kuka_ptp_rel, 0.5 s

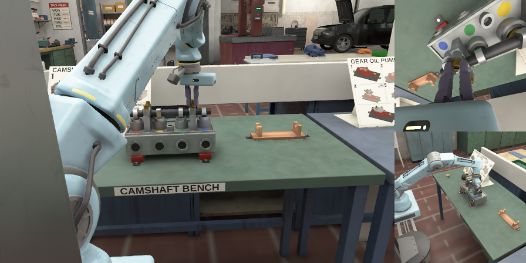R joints 33 50 32 67 -49 82 -7, 665 -188 179, 0 0 -100, 31 95 0, 12. Torso joints 503. Base. Camera -208 -170 395, 94 -4 -34, -5 -100 -2

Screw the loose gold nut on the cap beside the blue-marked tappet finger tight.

PTP_REL {A1 -4.85, A2 -0.93, A3 -10.31, A4 -1.57, A5 8.58, A6 -1.06, A7 51.00}
GRIP(6.7)
SET_torso({t1 0.8})
